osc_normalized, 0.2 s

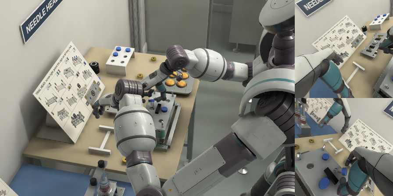R 567 -164 113, 1 0 -100, 90 44 1, 28, tips 24 25 133, 25 92 135, 8 54 93. L 656 52 164, 0 0 -100, -96 27 0, 119, tips 22 14 152, 30 -130 153, 6 -130 155. Base. Camera 41 1201 1349, 28 -72 -64, -94 -35 -3

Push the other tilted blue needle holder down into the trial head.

[0.000, 0.000, 0.000, 0.000, 0.000, 0.000, 0.63, -0.001, 0.033, 0.000, 0.000, -0.032, 0.000, 0.000, 0.000, 0.000, 0.000, 0.000, 0.000, 0.000, 0.000, 0.000, -1.00, 0.000, 0.000, 0.000, 0.000, 0.000, 0.000, 0.000, 0.000, 0.000, 0.000, 0.000, 0.000]
